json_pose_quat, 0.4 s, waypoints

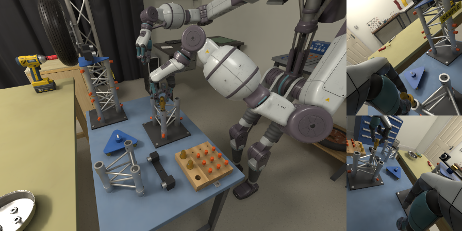R 602 -441 974, 0 0 -100, 71 71 0, 11, tips 21 36 154, 23 80 154, 9 54 93. L 632 -31 941, 2 -1 -100, -100 9 -2, 4, tips 22 -42 153, 24 -76 154, 9 -55 79. Base. Camera 797 528 1283, -29 -75 -60, -93 36 -1
{"right": {"position": [0.602, -0.441, 0.974], "rotation": [0.001, 0.383, 0.924, 0.000], "gripper": 0.011, "thumb": [0.021, 0.036, 0.154], "index": [0.023, 0.080, 0.154], "middle": [0.009, 0.054, 0.093]}, "left": {"position": [0.632, -0.031, 0.941], "rotation": [0.004, -0.676, 0.737, -0.007], "gripper": 0.004, "thumb": [0.022, -0.042, 0.153], "index": [0.024, -0.076, 0.154], "middle": [0.009, -0.055, 0.079]}, "base": [0.000, 0.000, 0.000]}

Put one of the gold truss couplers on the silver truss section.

{"right": {"position": [0.601, -0.441, 0.974], "thumb": [0.022, 0.036, 0.154]}, "left": {"position": [0.631, -0.031, 0.934], "rotation": [0.008, -0.676, 0.737, -0.014], "gripper": 0.000, "thumb": [0.023, -0.052, 0.150], "index": [0.026, -0.065, 0.151]}}
